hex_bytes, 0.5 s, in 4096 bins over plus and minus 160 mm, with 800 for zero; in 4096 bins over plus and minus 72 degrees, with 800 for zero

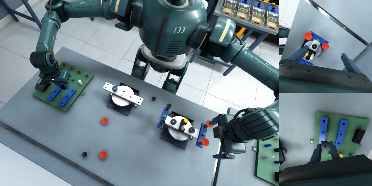R -347 665 371, -1 100 2, -100 -1 9, 27. L 310 541 97, 1 100 1, -11 1 -99, 110. Base. Camera 757, 5 89 46, 100 -6 0

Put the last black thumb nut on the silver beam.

8206237B480180F5B2DC3800800800800800800000800800800
